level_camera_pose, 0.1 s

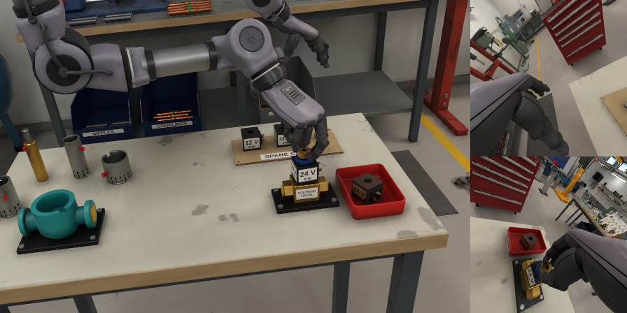R 94 468 747, 1 100 2, 80 0 -59, 17, tips 16 31 124, 22 64 125, 5 64 125, -12 43 55, -28 40 50. L 138 455 1118, 0 100 0, -95 0 -30, 96, tips 15 12 123, 26 -105 124, 5 -106 125, -16 -106 122, -40 -102 103. Camera 589, -4 54 84, 100 8 0
R523617437501600502580500441017t500500500i500500500m500500500r500500500l500500500 L535614530500600500405500470096t500500500i500500500m500500500r500500500l500500500

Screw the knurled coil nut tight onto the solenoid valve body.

R523617437501600500544500410003t502515496i499493498m500493497
